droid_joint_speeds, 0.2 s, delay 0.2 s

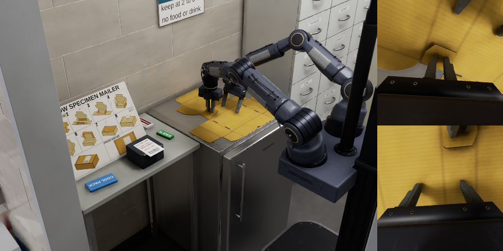R joints -6 67 7 60 -8 53 -77, 614 -25 17, 0 34 -94, 100 1 0, 84. L joints -10 73 2 43 -23 70 -51, 653 78 32, 0 0 -100, -95 -31 0, 14. Torso joints 550. Base. Camera -647 1437 1122, 62 -58 -53, -69 -72 -2

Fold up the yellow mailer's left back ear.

[0.00, 0.00, 0.00, -0.01, 0.00, 0.00, 0.00, 0.24, -0.13, -0.67, 0.01, 1.21, -0.05, -0.47, 0.18, 0.87, 0.000, 0.000, 0.000, 0.00]
